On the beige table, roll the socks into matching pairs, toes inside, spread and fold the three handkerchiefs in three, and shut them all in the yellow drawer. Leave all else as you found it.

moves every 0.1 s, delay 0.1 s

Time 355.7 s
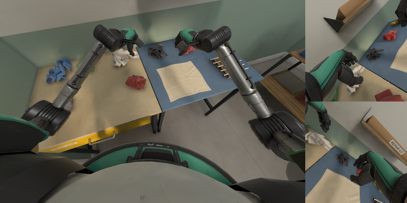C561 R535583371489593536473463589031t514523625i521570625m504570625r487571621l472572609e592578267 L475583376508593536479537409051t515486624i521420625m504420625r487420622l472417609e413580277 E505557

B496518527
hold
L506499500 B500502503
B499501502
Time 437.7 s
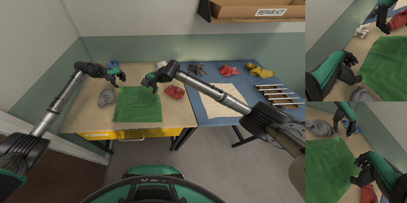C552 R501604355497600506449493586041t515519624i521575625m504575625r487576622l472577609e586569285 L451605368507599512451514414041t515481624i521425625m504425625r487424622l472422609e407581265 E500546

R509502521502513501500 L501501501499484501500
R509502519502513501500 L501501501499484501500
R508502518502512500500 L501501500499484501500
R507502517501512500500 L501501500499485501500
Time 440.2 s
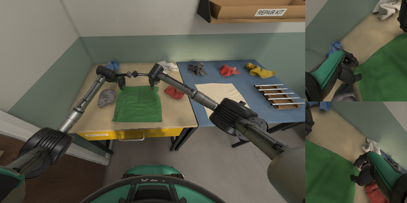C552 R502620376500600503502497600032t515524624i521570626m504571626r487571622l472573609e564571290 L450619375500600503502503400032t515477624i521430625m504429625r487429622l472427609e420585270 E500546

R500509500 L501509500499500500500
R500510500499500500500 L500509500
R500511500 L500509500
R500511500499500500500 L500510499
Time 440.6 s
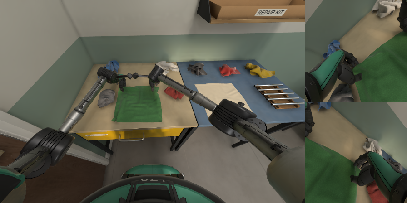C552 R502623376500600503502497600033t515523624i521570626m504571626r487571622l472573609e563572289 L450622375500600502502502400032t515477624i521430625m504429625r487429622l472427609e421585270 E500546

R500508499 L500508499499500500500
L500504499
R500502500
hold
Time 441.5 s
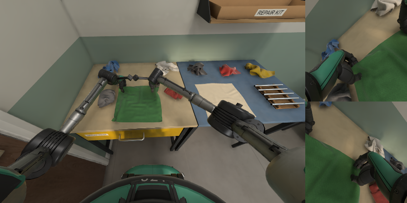C552 R502626375500600502502498600025t515527624i521567625m504569625r487566622l472568609e562573289 L450624375500600502502502400027t515473624i521432625m504430625r487434622l472432609e421586270 E500546

R500501499502500500500t502522492i500488497m500493498r500497500l500497500 L499503498501500500500t503474491i499514496m500508498r500502500l500502500
R500500498t501514495i500491498m500494499r500497500l500496500 L500501498501500500500i499511497m500507499r500503500l500503500
Rt500505499r500496500l500496500 L500500497502500500500t501491497m500505499r500505500l500505500
R500499498501500500500t500503500i499495499m500498500l500496500 Lt501493498i500508498r500505500l500505500
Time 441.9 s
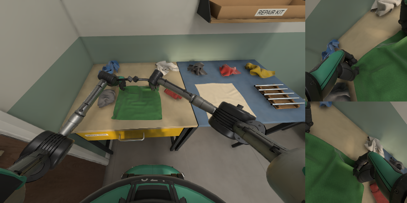C552 R502626374500600504502496600000t516546619i521558624m504561623r487562622l472564609e563574288 L450625374500600504502504400000t516454619i520440623m504440623r487437622l472435609e420587268 E500546

R500499498t500502500m500498500r500496500l500496500 L499501498t501495498i500508498m500502500r500504500l500504500
R500500498502500499500t500500501r500497500 L500501498501500501500t500496499r500503500l500503500
Ri500495499r500497500l501498500 L500501498t500497499i500508498r500503500l500503500
R500500498501500500500t500502500i500494498m500498500r500498500l501498500 L500501498501500500500t500494498i500509498m500502500
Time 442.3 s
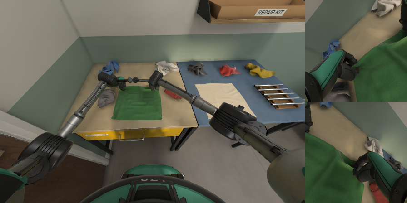C552 R502626374501600506502494600000t516545620i520558624m504559623r487558622l472559609e564574288 L450625373499600506502506400000t517454620i521440624m504441623r487442622l472440609e420587267 E500546

R500500498501500500500t501504498i500493498r500498500 L500501498t501493497i500510497m500503500
R500500498501500500500t501508497i500492498m500497500 L500501498501500500500t501489495i499512496m500504499r500501500l500501500
R500500499501500500500t501511495i499490496m500497499l500499500 L500501498501500500500t502486494i499513496m500505499r500501500l500501500
R500500499501500500500t502515494i499488496m500496499r500499500 L500501499501500500500t502485493i499514495
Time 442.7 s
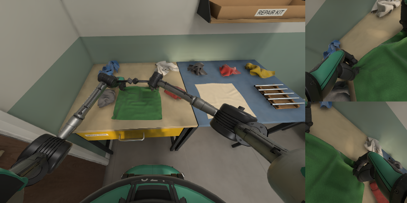C552 R502626373500600508502492600000t516545621i521557625m504556623r487555622l473557609e565575287 L450625373500600508502508400000t516454620i521441625m504443623r487444622l472442609e419588266 E500546

R500500499501500500500t502517492i499486495m500496499r500498500l500498500 L500501499501500500500t502483492i499515494m501505498r500502500l500502500
R500500500502500500500t503518492 L500502499501500500500t502483492i499516494m501505498r500502500l500502500
R500500500t503519491i499484494m501495498r500498500l500498500 L500502499501500500500r500502500
Rr500498500l500498500 Lt502483492m500506498
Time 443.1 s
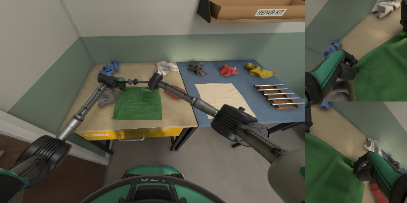C552 R502626373501600510502490599000t516546621i521557625m504555624r487554622l473556609e565575287 L450625373500600510502510401000t516453620i522441625m504444624r487446622l472444609e419588265 E500546

Rt503519490i499483493m500494498 L500501499i498517494r500501500l500501500
Lt502482491r500501500
Rr500499500l500499500 Li498518493m500507497r500502500l500502500
Rt503520490
Ri500482493 Lt503481491
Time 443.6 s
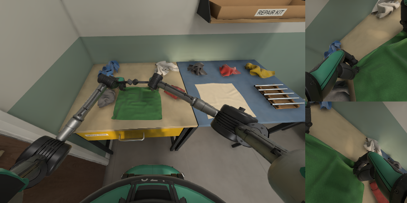C552 R502626373500599510502490599000t515547621i520557625m503554624r487552622l473554609e565575287 L450625373500599510502510401000t516453620i522442626m503445624r487448622l472446609e419589265 E500546

Lm501507497
Rr500499500l500499500
Rt503519490i496483493m501494497 L500502500i497518493l500501500
Lr500501500
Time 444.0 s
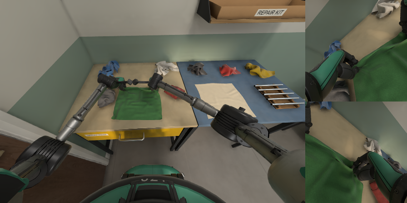C552 R502626373500599510502490599000t516548621i524556625m503554624r487551622l473553609e565575287 L450625373500599510502510401000t516452621i523442626m504444625r487448622l472446609e419589265 E500546

Lt503481490m501508497
Li498519492
R500499500501500500500 L499501500501500500500
R500495498502499500500 L499497498502500501500
R501491497503499500500 L499492496503500501500
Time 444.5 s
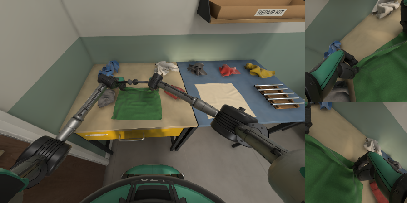C552 R502626373500599510502490599000t515548621i521556626m504553624r487550622l473552609e566575287 L450625373500599511502511401000t515452621i522442626m504445625r487449622l472447609e419589265 E500546

R501489497504499500500 L500489496504500500500
R501489497504500500500 L500488496504500500500
R500489496504500500500 L500489496504500500500
R500489496504499500500 L499490496503500500500e492499495
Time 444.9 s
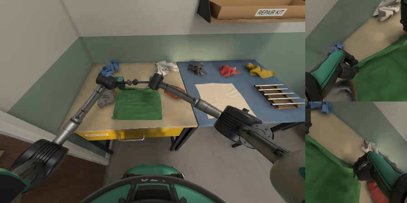C552 R502622372500599515501485599000t515548621i521556626m504553624r487550622l473552609e569576286 L450621371499599516502516401000t515452621i522442626m504445625r487449622l472447609e417589262 E500546

R500489497503499500500e508497500 L499490496503500500500
R501491498503500500500 L500490497503500500500
R500494499502500500500
L500498499
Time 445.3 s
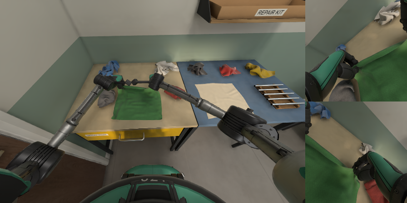C552 R502618371500598520500480598000t515548621i521556626m504553624r487550622l473552609e571575285 L450617370499598520502520402000t515452621i522442626m504445625r487449622l472447609e415589260 E500546

hold
hold
R500497494504499500500 L500498495505500500500
R500494489509499500500 L500495489509500500500
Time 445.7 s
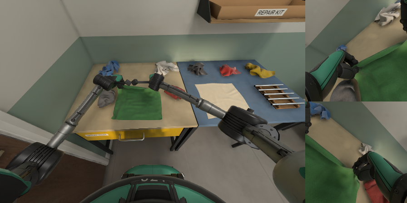C552 R502617371500598521500479598000t515548621i521556626m504553624r487550622l473552609e571575285 L450616370499598521502521402000t515452621i522442626m504445625r487449622l472447609e414589260 E500546

R501495485511498500500 L500494485511500500500
R501495485512498501500 L500495485512500500500
R501498485512498501500 L501498486512500500500
R501500486511499500500 L501499486511500500500
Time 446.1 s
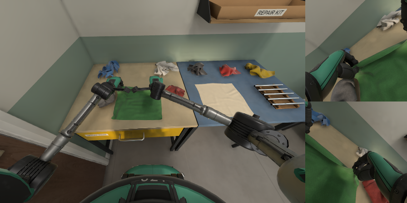C552 R503615366499593537498463593000t515548621i521556626m504553624r487550622l473552609e577578282 L450615365499593536501536407000t515452621i522442626m504445625r487449622l472447609e412592251 E500546

R501501486510499500500 L501500485511500500500
R501502485510499501500e509506490 L501502485510500500500
R500504484510499501500e509506489 L501504485510500500500
R501505484510500500500e507507488 L500505484510500500500
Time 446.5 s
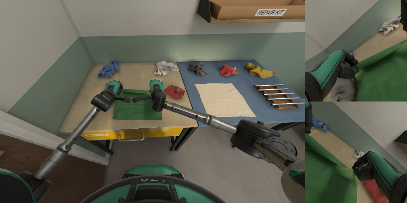C552 R503615361498587550496450587000t515548621i521556626m504553624r487550622l473552609e581581277 L450614359499587550501550413000t515452621i522442626m504445625r487449622l472447609e412595240 E500546

R501507484510500500500e505508487 L500508483510500500500
R501509484510500501500e505508487 L501509484510499500500
R501511483510499501500 L501510484510499500500
R501510484509499500500 L501511484509500500500
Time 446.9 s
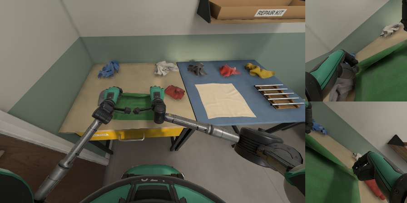C552 R503618355497579562497438579000t515548621i521556626m504553624r487550622l473552609e584584272 L451617354499579562502562421000t515452621i522442626m504445625r487449622l472447609e416598228 E500546

R500507489506500500500 L501508489
R500503496 L500504496502500500500
hold
hold
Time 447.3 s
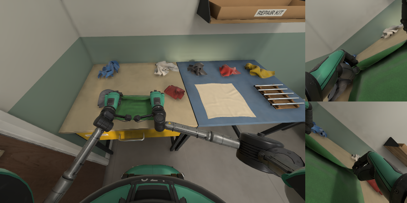C552 R503620351497574567496433574000t515548621i521556626m504553624r487550622l473552609e584587268 L451620350499574567501567426000t515452621i522442626m504445625r487449622l472447609e422600220 E500546

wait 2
L500499499
R500499500499500500500t503513494i499486495m501496499r500501500l500501500 Lt502487493i498515494m500505497r500499500l500499500
R500499499t501499500i500496498m500502501r500506500l500505500 L500499499499500500500t501501500i499506497m500500499r500494500l500494500
R500499499499500500500t500490503i500501499m500504501r500508500 Lt500511503i499501499m500497500r500492500l500493500
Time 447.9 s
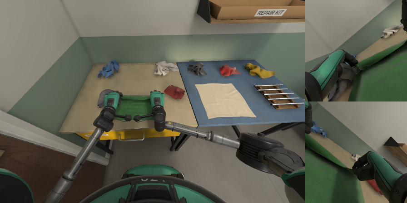C552 R503620351497575567496433574000t515548621i521556626m504553624r487550622l473552609e584587268 L451620350499574567501567426000t515452621i522442626m504445625r487449622l472447609e423600219 E500546

R500499499499500500500t500483503i499507499m500510501r500512500l499511500 L500498499499500500500t500517504i500495500m500492501r500490500l500491500
R500499499t500486504i499503500m500505501r500504500l500505500 L500499499499500500500i500497500m500495500r500495500l500495500
R501499499499500500500t500488502i500507501m500507501r500507500l500509500 L500499499499500500500t500512501i500493500m500493500r500492500l500492500
Rt500496500i500503500m500502500r500503500l500504500 L501499499499500500500t500502500i500498500m500499500r500498500l500497500
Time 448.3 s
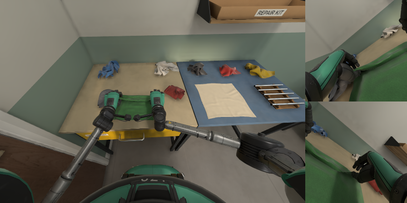C552 R503620351497575566496434575012t515533624i521561625m504561625r487561622l472562609e584586268 L451619350499575566501566425013t515467624i521439625m504439625r487439622l472438609e421600220 E500546

R500499499499500500500t500494500i500507500m500507500r500508500l500508500 L501499499499500500500t500505499i500494500m500494500r500493500l500493500
R500499499499500500500i500506500l500506500 L500499499499500500500t500504500i500495500m500495500r500495500l500494500
Rt500496500 Lr500495500
hold
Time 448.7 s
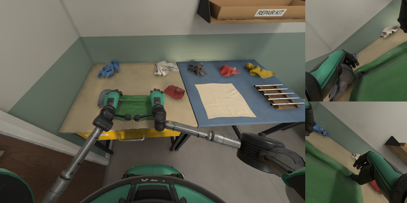C552 R503620350497576565496435576026t515526625i521567625m504567625r487568622l472570609e585586268 L451619349499576565501565424025t515473624i521434625m504433625r487433622l472431609e420599220 E500546

hold
hold
R501498496494500499500 L500497495494500500500
R502496493488500499500 L500495491488500500500e472489511
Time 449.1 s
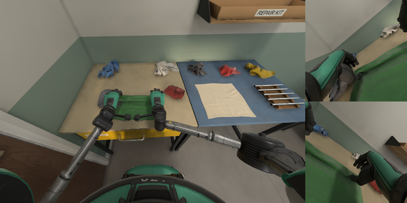C552 R503620350497577564496436577029t515525625i521569625m504569626r487569622l472571609e585586268 L451619349499577564501564423029t515475624i521432625m504431625r487431622l472428609e420599220 E500546

R502493495485500499500 L500494493485500500500e470487518
R501494499485499499500m500501500r500501500 L500495498485500500500i500499500m500499500e478490523
R501494502485500499500 L500494502485500500500e484491526
R501494502485500499500 L500494503485500500500
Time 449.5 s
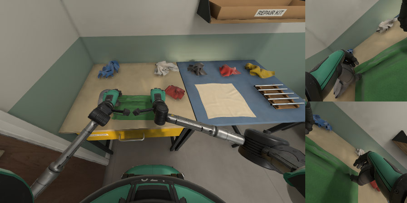C552 R504618348498588547495453588030t515525625i521569625m504569626r487570622l472571609e586584270 L451617346499588547502547412029t515475624i521431625m504431625r487431622l472428609e410595226 E500546

R500493502485500500500 L500493503485500500500
R500493502485500499500i500501500l500501500 L500494503485500500500t500501500r500499500
R500494502485500499500 L500494503485500499500
R500493503486500499500e495490514 L501494503485500499500
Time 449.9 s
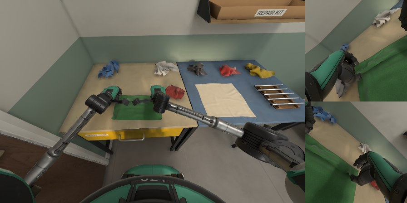C552 R504616348499596528495472596030t515524625i521570625m504570626r487570622l472572609e585582274 L451616347499596528502528404030t515476624i521431625m504430625r487430622l472428609e407592237 E500546

R500494503486500499500 L500493503485500500500
R500493503486500499500 L501493503486501500500
R501495502 L500495502491501500500
R500497501496500500500 L500498501
